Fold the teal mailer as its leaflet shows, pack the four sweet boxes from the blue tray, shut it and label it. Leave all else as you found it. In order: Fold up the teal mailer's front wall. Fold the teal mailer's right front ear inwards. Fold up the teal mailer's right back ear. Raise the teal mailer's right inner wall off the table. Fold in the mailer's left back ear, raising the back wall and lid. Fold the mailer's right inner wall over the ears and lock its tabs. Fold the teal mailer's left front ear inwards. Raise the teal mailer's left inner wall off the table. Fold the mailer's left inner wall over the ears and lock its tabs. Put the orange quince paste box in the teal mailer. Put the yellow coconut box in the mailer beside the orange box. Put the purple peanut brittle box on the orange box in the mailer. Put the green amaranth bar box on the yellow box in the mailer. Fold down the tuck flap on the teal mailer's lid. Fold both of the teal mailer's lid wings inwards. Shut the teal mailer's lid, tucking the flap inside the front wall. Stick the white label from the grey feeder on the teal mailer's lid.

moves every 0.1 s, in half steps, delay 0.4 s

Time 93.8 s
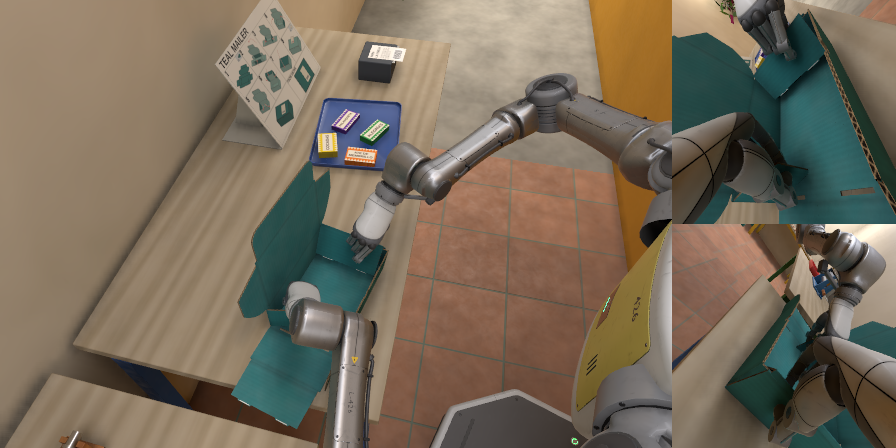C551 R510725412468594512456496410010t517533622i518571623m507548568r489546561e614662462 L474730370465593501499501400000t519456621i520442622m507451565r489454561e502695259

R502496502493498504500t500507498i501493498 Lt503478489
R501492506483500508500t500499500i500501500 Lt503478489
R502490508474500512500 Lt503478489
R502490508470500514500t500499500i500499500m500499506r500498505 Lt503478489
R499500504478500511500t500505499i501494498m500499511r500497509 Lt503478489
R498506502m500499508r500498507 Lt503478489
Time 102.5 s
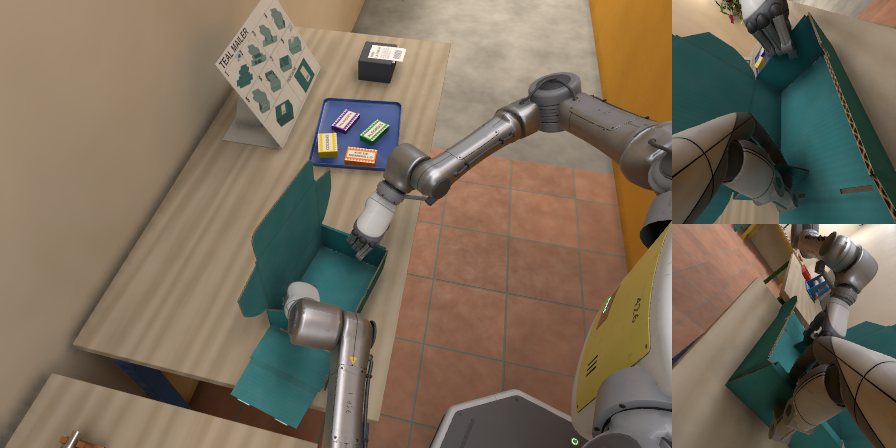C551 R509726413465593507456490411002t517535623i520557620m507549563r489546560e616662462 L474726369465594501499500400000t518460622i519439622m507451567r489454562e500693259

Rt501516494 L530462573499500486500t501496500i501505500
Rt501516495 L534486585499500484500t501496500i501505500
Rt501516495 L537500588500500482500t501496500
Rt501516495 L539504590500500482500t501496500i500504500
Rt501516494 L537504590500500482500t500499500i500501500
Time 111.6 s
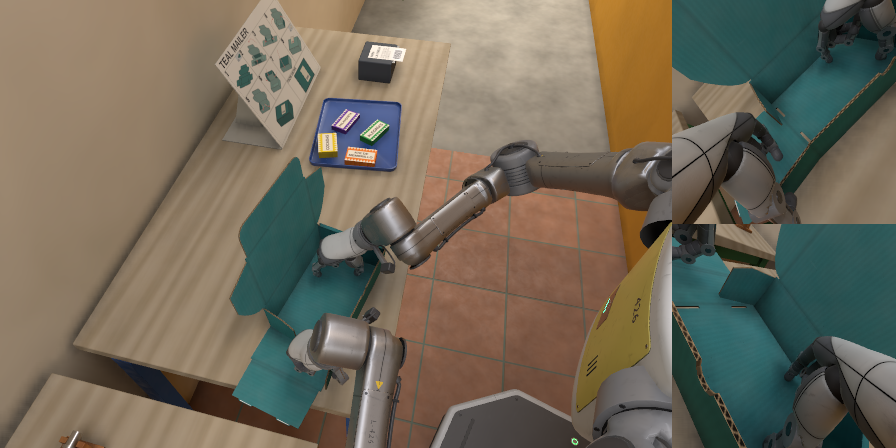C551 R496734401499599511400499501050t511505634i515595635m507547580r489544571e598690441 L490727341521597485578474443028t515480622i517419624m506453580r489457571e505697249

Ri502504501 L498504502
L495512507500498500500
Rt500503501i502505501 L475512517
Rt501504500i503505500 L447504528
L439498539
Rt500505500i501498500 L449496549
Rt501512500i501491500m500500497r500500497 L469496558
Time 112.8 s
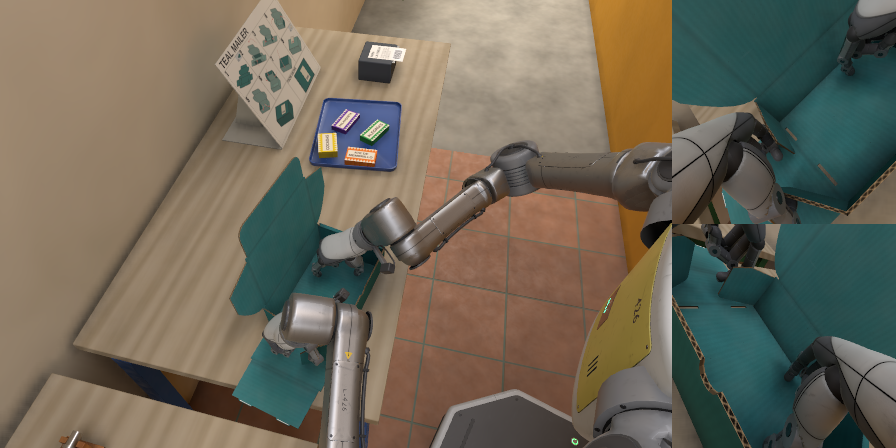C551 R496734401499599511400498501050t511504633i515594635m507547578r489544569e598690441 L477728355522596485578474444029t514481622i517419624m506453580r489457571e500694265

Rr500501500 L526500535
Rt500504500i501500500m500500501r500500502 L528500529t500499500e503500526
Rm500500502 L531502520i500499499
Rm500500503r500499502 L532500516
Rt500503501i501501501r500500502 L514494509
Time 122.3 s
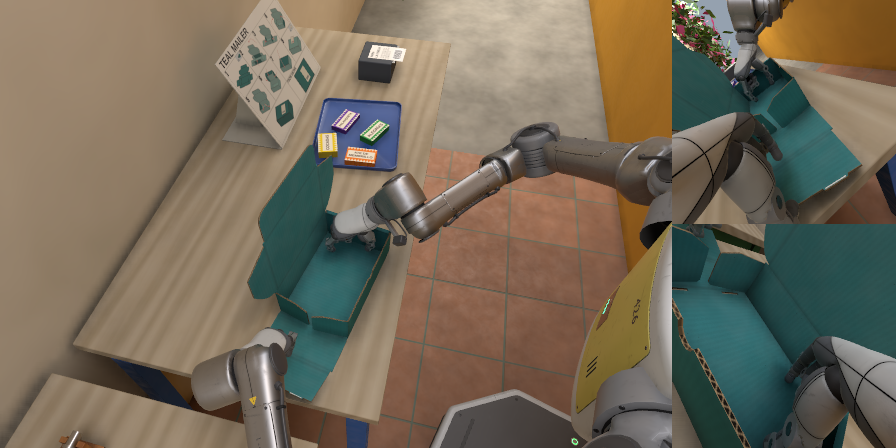C551 R503734419499599512400499501047t511506634i514592635m507547579r489544570e610684450 L468730344501600503460503408034t514486623i517418624m506453580r489457571e494680243

L512482528483502508500t504480496
L515480534479502508500
L516482536479502508500t504481497
L518486537479502508500
L517490533481502508500
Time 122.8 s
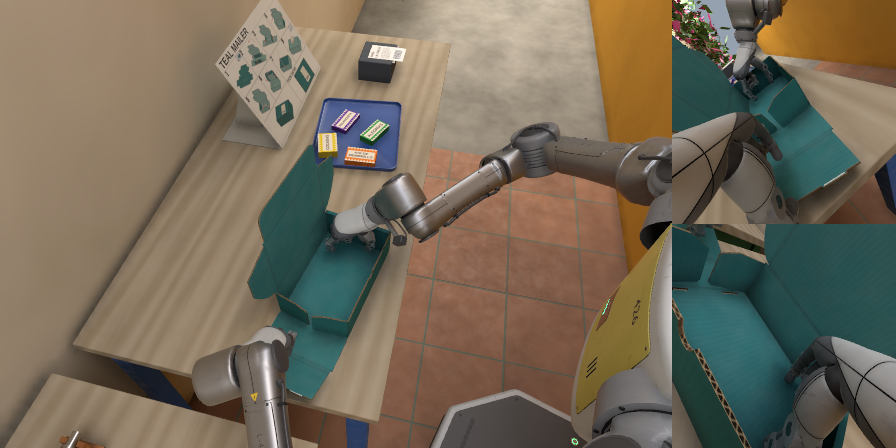C551 R503734419499599512400499501048t511506634i514592635m507547579r489544570e610684450 L468728344498600497460497408033t514485622i517418624m506453580r489457571e492677246

L511488522t503482498
L506484507505502495500t503484498
L498482490518502490500
L490484473528500486500t501493499
L481502459532500485500t499507502
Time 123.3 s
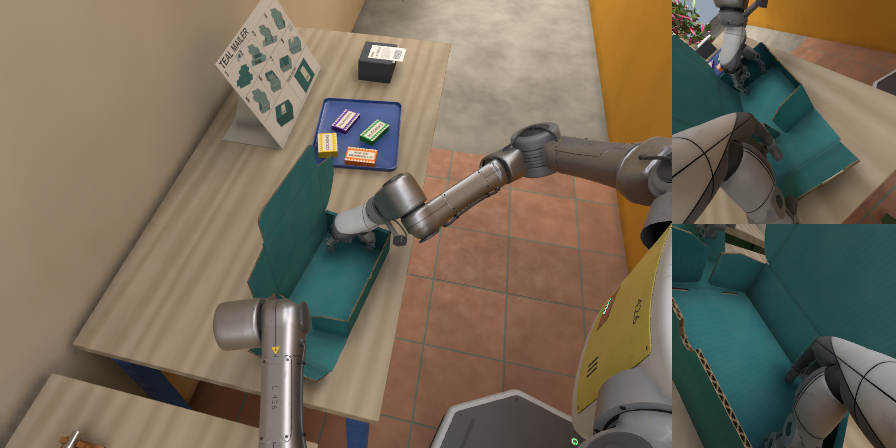C551 R503734419499599512400499501047t511506634i514593635m507547579r489544570e609684449 L471723350490597479461477411031t514483621i517418624m506453580r489457571e487673256

L478526452532500485500t498511503
L480542455532500485500t498510502
L485548466532500485500t499506501
L490556480530500486500
L494556491526500488500
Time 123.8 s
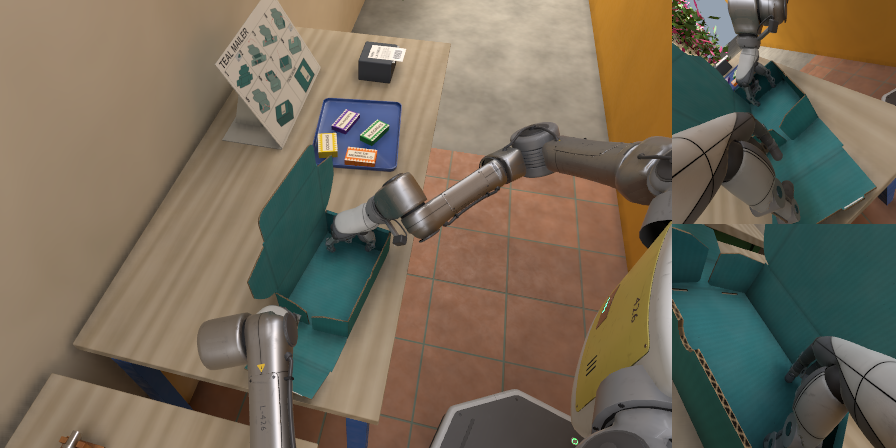C551 R504734419499599511400499501047t511507634i514593635m507547579r489544570e610684450 L469720346498600496459495409018t517470620i517418624m506453580r489457571e490674247

L497536496515500495500
L500512500
L502500502500500500500
hold
L501500504
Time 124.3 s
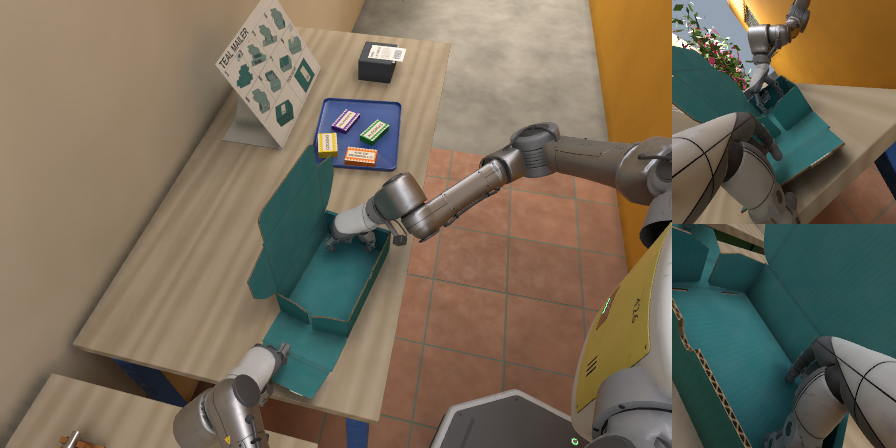C551 R503734419499599511400499501047t511506634i514593635m507547579r489544570e610684450 L466733340511596525460527412028t515480622i517418624m506453580r489457571e499685237

L506500517498500500500
L512500528496500501500t500498500i500502500
L512498526495500505500t500497499i500503499
L510490518494500509500t501493499i501507498m500500497r500500497
L510478516497500515500t500498500i500502500m501500500r500500499
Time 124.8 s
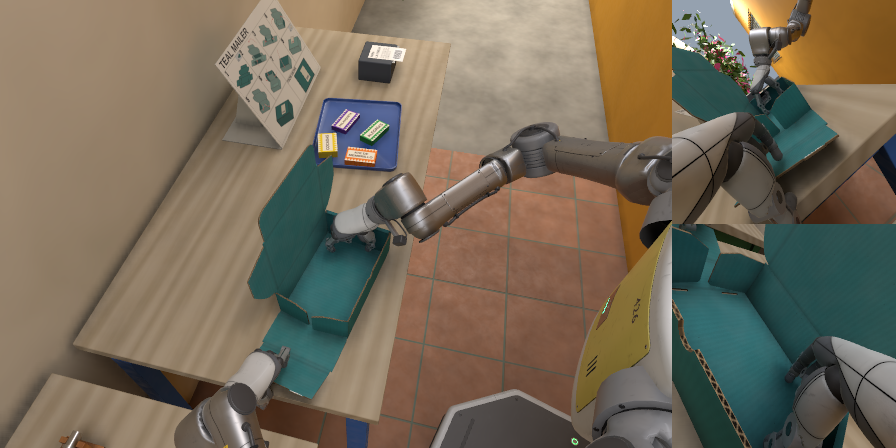C551 R503734419499599511400499501047t511506634i514593635m507547579r489544570e609684449 L466734339512596527461529413028t515480622i517418624m506453580r489457571e500686237

L510468520501500522500t500497501i500504501m500500501r500500501
L513466524505500525500t500501500i500503501r500500502e501492485
L513470522512500526500t500497500i500502500m499500500r500500501
L504482507514500528500t500493498i501505498m500500497r500500497
L495492495514500528500t501487497i502510496m500500496
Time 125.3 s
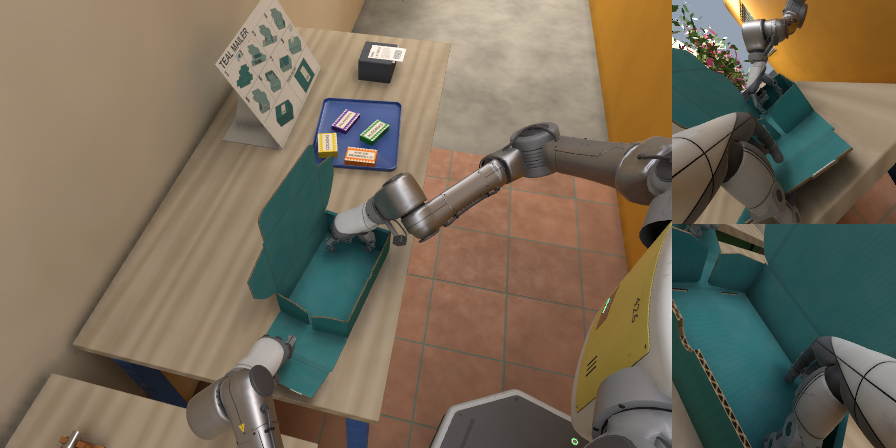C551 R503734419499599511400499501047t511506634i514593635m507547579r489544570e609684449 L469731346503597523458522412022t515476622i517423623m507453579r489457570e499685239

L495498495508500517500t501487497i502511496r500500497
Lt501487497i502511496m500500497r500500497
Lt500489498i501509498m500500497r500500497
Lt500494500i500504501m500500497r500500497
Lt499495500i500503501m500500497r500499497
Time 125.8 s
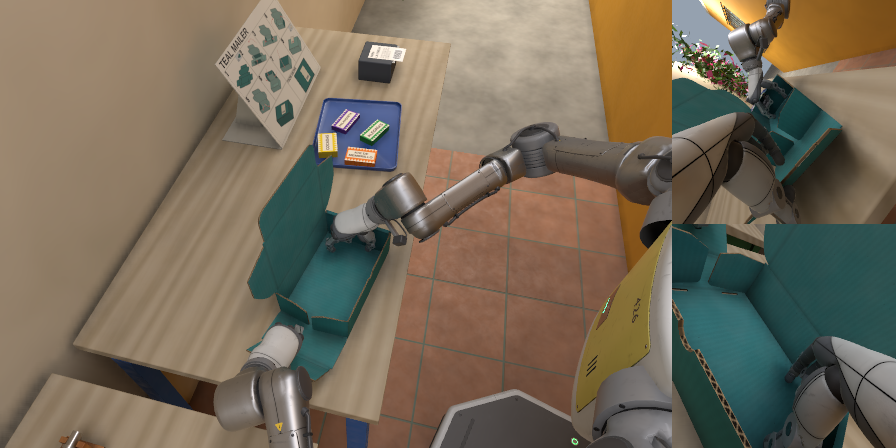C551 R503734419499599511400499501047t511506634i514593635m507547579r489544570e609684449 L469725349480593532454520414012t516470621i518430622m506453578r489457569e502685234

Lt499495499i500503500m500500497r500499497
Lt500495498m500500497r500499497
Lt500490497i501508497m500500497r500499497
Lt500490497m500499498
Lt500490497m500499498r500499499
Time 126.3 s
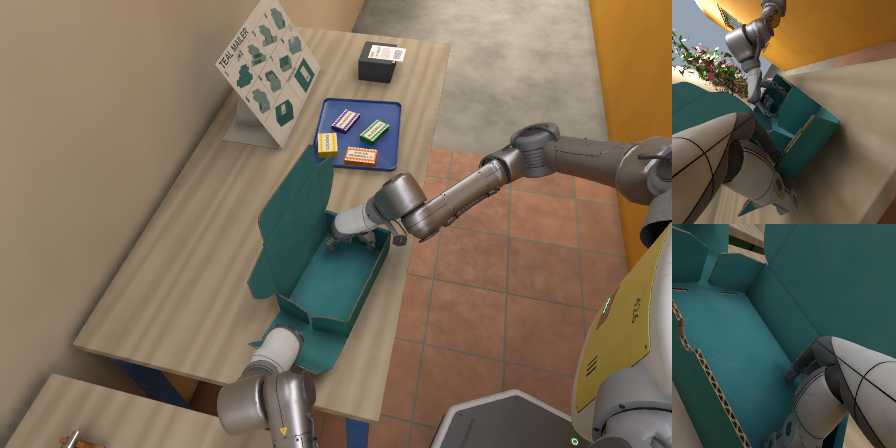C551 R503734419499599511400499501047t511506634i514593635m507547579r489544570e609684449 L469725348478592533453520414000t518459620i520441620m507453573r489456565e502686233

Lt501489496i502509496m500498499r500498499
Lt501489496
Lt501489497i502510496
Lt500489496
L498500498t501489496i502512494
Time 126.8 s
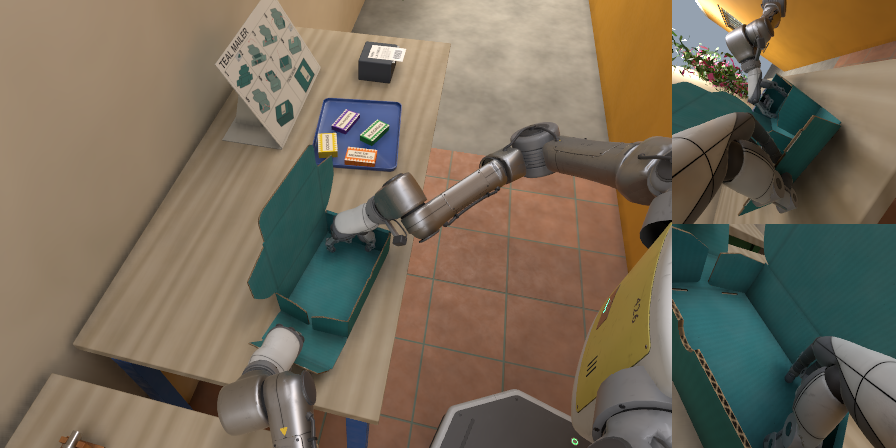C551 R503734419499599511400499501047t511506634i514593635m507547579r489544570e609684449 L469725348478592533453520414000t518458620i520442621m507452569r489455561e502686233

Lt501488496
Lt501488495i501513493
Lt501488495
hold
hold
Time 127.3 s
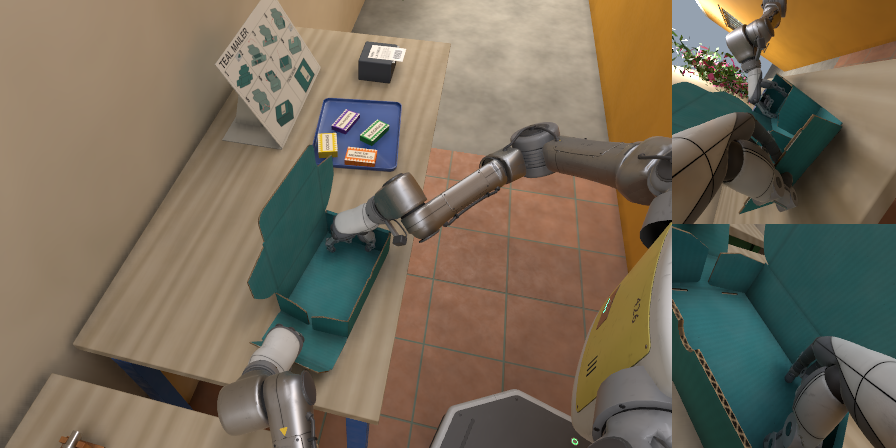C551 R503734419499599511400499501047t511506634i514593635m507547579r489544570e609684449 L469725348479592533453520414000t518457621i521441622m507451568r489453560e502686233

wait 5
Lt504487494i497514491
hold
Lt504487494
Lt504487494i500513493
Lt504487495
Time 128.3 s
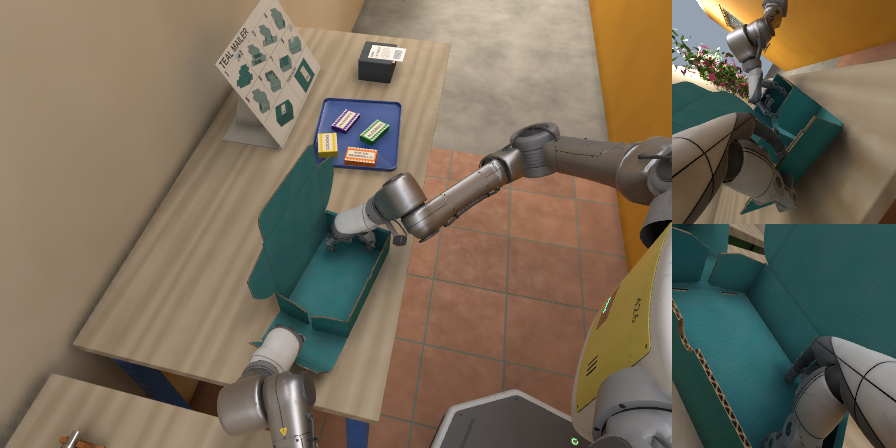C551 R503734419499599511400499502047t511507634i514593635m507547579r489544570e609684449 L469725348479592533454520414000t518458622i524441623m507451568r489453560e503686233

Lt504487494i501512494
Lt504487494
Lt504488494i502511494
Lt504488494
Lt504488494
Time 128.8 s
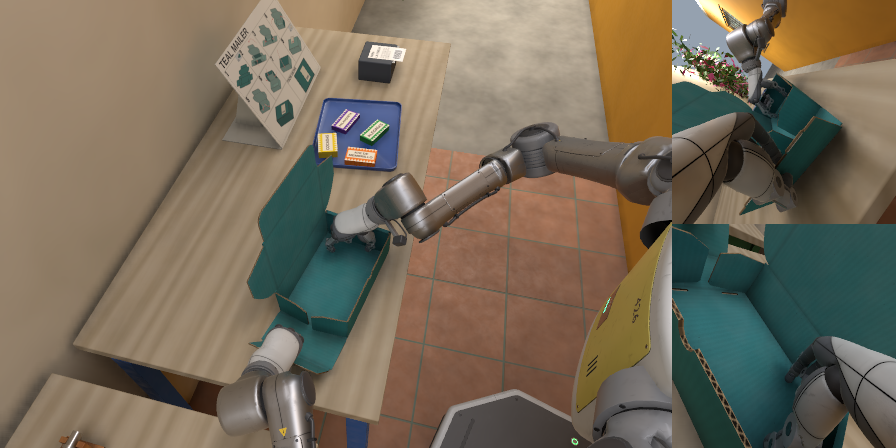C551 R503734419499599511400499502047t511507634i514593635m507547579r489544570e609684449 L469725348479592533453520414000t518457622i520442622m507451568r489453560e503686233

Lt504488494
Lt504488495
Lt504488495
Lt504488495
R507528494 Lt504488494
R507516492 Lt504488494
R504504489 Lt504488494
R498496480 Lt504488495
R495490475500496500500 Lt504488495
R490494471500494500500t500499500i501501500m500500501r500499502 Lt504488495
R490504473 Lt504488495
R494508483500498500500r500500501 Lt504488495
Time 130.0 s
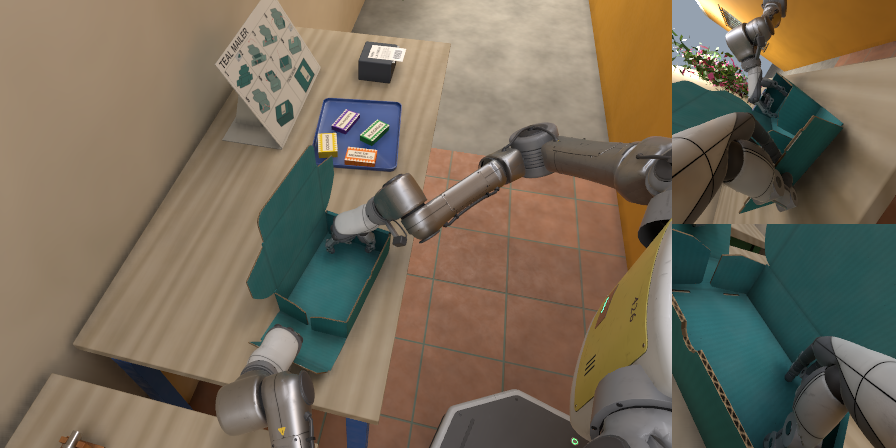C551 R503734417500599511400500502048t511507634i515595635m507547579r489544570e609685449 L468726348479592533453520414000t518457622i520442621m507451568r489453560e502686233

Lt504488495
Ri500501500 Lt504488495
R502500500 L502498500t504488495
R502506502 L502498502t504488495
R505518505 L504498501t504488495
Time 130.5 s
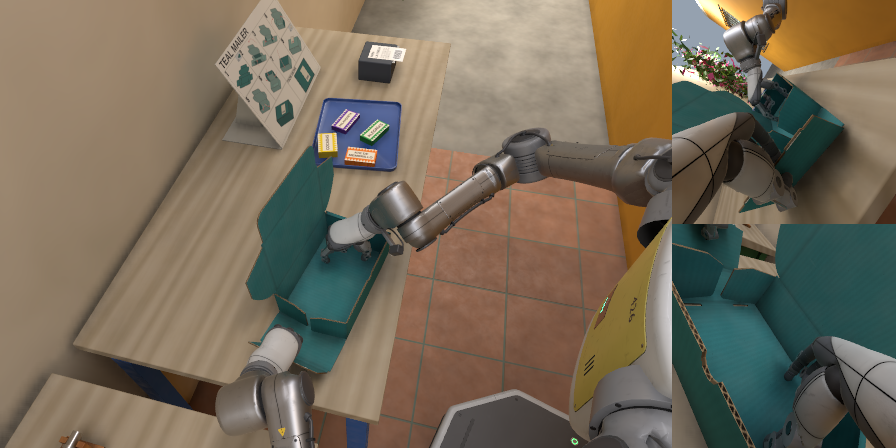C551 R501734411499599511400500499049t511506634i516595635m507547580r489543571e605686447 L468725348479592533453520414000t518457622i520442621m507451568r489453560e503686233

R505524505i501501501 Lt504488495
R505532505500500498500 Lt504488495i502512494
R505534505 Lt504488495
R507534505 Lt504487495
Ri501503500 Lt504487495
Lt504487495
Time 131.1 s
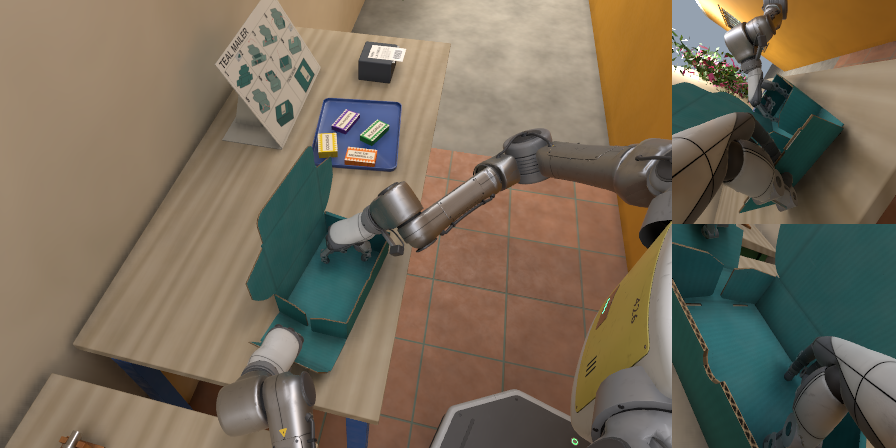C551 R501734411499599511400499498050t511505634i516595635m507547580r489544571e606686447 L469725348478592533453520414000t518457622i520442622m507451568r489453560e503685233

Ri501504500 L503500504t504487494
L503498504t504487494
L502488502t504487494
Rt500502501i502504500 L500476502t504488494
Ri502505500 L504464511495498503500t504488494
